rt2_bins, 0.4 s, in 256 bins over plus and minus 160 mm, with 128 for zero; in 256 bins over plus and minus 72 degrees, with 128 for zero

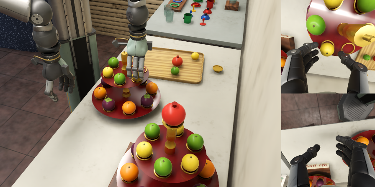R 419 -285 984, -1 0 -100, -54 84 1, 44, tips 0 -31 145, 23 29 146, 0 30 146, -23 29 146. L 495 13 1008, 1 0 -100, -68 74 -1, 53, tips 0 36 145, 23 -34 146, 0 -34 147, -23 -34 147. Base. Camera 1198 -473 1585, -63 45 -63, 58 82 0

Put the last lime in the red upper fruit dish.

0 128 128 128 128 128 128 166 128 128 128 128 128 128 128 128 128 128 128 128 112 171 148 128 128 110 141 128 129 128 128 127 128 128 127 128 128 127 128 128 128 128
